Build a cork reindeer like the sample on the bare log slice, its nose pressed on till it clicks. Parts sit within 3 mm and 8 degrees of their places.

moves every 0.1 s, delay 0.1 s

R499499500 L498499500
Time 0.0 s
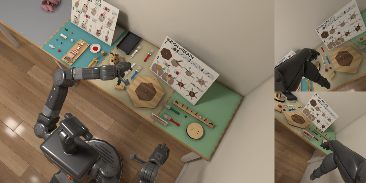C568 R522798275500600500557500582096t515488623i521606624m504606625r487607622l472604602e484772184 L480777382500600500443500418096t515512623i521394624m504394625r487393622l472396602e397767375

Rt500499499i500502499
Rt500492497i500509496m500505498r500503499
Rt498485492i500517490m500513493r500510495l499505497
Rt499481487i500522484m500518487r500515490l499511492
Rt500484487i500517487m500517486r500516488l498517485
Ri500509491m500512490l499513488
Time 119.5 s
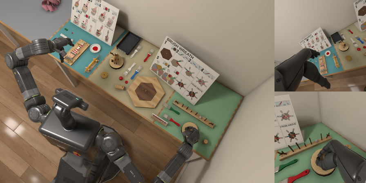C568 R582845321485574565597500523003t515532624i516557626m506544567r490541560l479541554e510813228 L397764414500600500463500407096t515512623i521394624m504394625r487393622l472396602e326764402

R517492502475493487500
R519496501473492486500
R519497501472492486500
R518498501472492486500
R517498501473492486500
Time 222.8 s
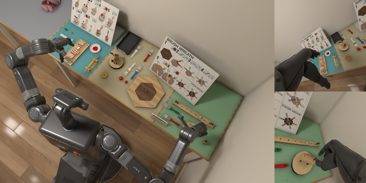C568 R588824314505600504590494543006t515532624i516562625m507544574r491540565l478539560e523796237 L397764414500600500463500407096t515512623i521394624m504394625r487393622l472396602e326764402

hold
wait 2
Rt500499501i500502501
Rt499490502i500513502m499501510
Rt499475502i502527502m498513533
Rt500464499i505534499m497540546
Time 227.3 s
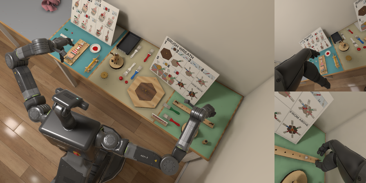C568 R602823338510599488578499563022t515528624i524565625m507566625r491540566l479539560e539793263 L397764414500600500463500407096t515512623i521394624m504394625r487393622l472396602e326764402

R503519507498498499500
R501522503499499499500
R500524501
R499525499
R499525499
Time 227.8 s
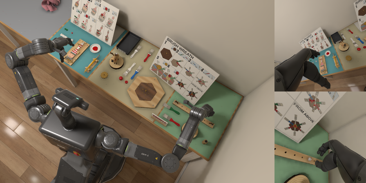C568 R604835341512598486576500565022t515528624i524565625m507566625r491540566l479539560e539794265 L397764414500600500463500407096t515512623i521394624m504394625r487393622l472396602e326764402

R499524500
R499523500
R499522500
R499519499
R499511499
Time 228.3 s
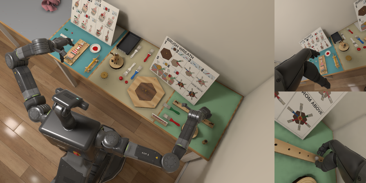C568 R604847341512598486576500565022t515528624i524565625m507566625r491540566l479539560e539794264 L397764414500600500463500407096t515512623i521394624m504394625r487393622l472396602e326764402

hold
hold
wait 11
Rt500505500i500495500m499496500
hold
Rt500505500i500495500m500496500
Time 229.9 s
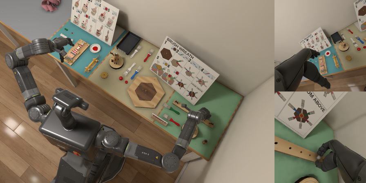C568 R604850341512598487576500565022t515528624i524565625m507566625r491540566l479539560e539795264 L397764414500600500463500407096t515512623i521394624m504394625r487393622l472396602e326764402

Rt500504500i500495500m500496500
R498498499t500504500i500500499m500496500
Rt500499500i500500499m500496500
Rm500495500
Rt500504499i499496500m500499500
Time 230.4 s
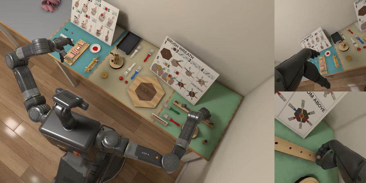C568 R604849341512598487576500565011t515534625i524562625m506559625r491540566l479539560e539795264 L397764414500600500463500407096t515512623i521394624m504394625r487393622l472396602e326764402

Rt501510497i499494499m500498498r499501498l500501498
Rt500509498i499496499m500499498r500500497l500500497
Ri499496499m500497498r500500497
Rt501507498r500500497l501500497
Ri499495499r500500497
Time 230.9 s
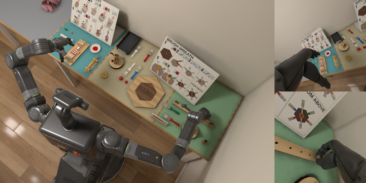C568 R604849340512598487576500565008t515536624i524560625m506557624r490540563l479539557e539795264 L397764414500600500463500407096t515512623i521394624m504394625r487393622l472396602e326764402

Rt501508498r500500497l501501498
Rr500500497l500500498
R499497500
R499490500r500501498l500500498
R499480500
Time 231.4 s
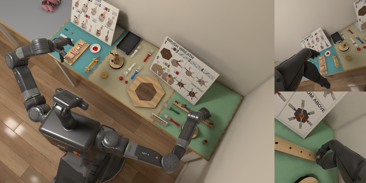C568 R604849340512598487576500565007t515536624i523560626m506557624r491540559l479539554e539795264 L397764414500600500463500407096t515512623i521394624m504394625r487393622l472396602e326764402

R499473500
R499470500i499495498r499501499l500501499
R499470499
R498469498
R494468496r500501499l500501499
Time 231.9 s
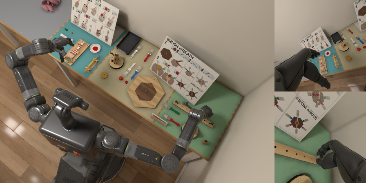C568 R604837340512598487576500565007t515536624i523560626m506557624r490541557l479541552e539794264 L397764414500600500463500407096t515512623i521394624m504394625r487393622l472396602e326764402

R488468492
R477473483e494500482
R467481475499499500500e489501472
R460487470t501509497i499494498r500501500e484503466
R461493471499500501500t501510497i499493498
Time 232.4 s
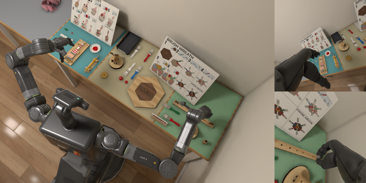C568 R598825336512598487576499565007t515536624i523560625m506557624r490542556l478541551e536794257 L397765414500600500463500407096t515512623i521394624m504394625r487393622l472396602e326765402

R471503478t501511496m500496499
R483509488i499493497
R493509496
hold
hold
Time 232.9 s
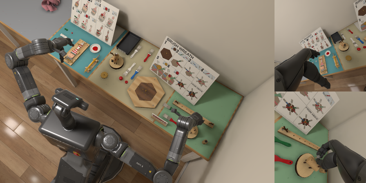C568 R584825325512598486576501565006t515537624i524559625m506557625r490543556l478541551e530794245 L397764414500600500463500407096t515512623i521394624m504394625r487393622l472396602e326764402

hold
hold
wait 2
R497501499
R494503498
R493504497
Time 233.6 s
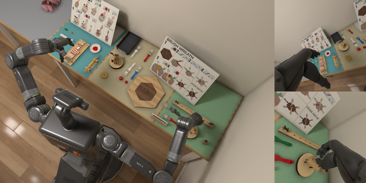C568 R583826325511598485576501565006t515537624i524560625m506557625r490543556l478541551e530794245 L397764414500600500463500407096t515512623i521394624m504394625r487393622l472396602e326764402

R495503497500500501500
R497501498
hold
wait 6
R499500500
R499501501
